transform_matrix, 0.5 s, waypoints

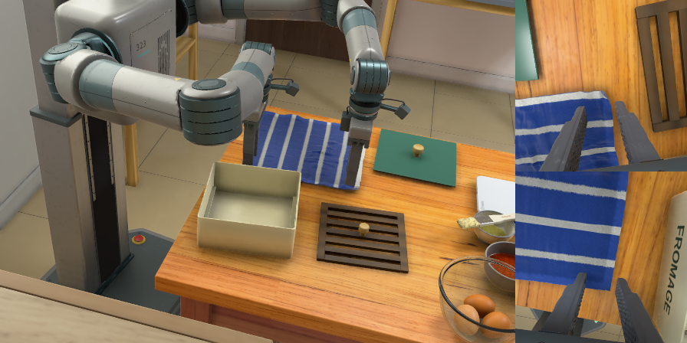R 418 -41 46, 0 0 -100, 22 -98 0, 41. L 658 13 46, 0 0 -100, 23 -97 0, 40. Base. Camera 886 -1200 917, -29 75 -59, 91 40 7
right matrix: 0.975 0.221 0.001 0.418 0.221 -0.975 -0.001 -0.041 0.001 0.001 -1.000 0.046; gripper: 0.041
left matrix: 0.974 0.225 0.001 0.658 0.225 -0.974 0.001 0.013 0.001 -0.001 -1.000 0.046; gripper: 0.040
base: 0.000 0.000 0.000

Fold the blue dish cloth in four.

right matrix: 0.975 0.221 0.002 0.423 0.221 -0.975 -0.001 -0.039 0.001 0.001 -1.000 0.012
left matrix: 0.976 0.217 0.000 0.659 0.217 -0.976 0.002 0.016 0.000 -0.002 -1.000 0.012
